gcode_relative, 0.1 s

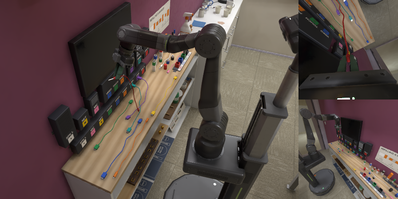R 560 -59 396, 29 32 -90, -74 67 0, 11. Base. Camera 163 834 1113, 19 -72 -67, -97 -25 0

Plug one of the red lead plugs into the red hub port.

G91 G1 X-1.7 Y-13.3 Z12.0 A0.0 B0.0 C-2.5 S0.0
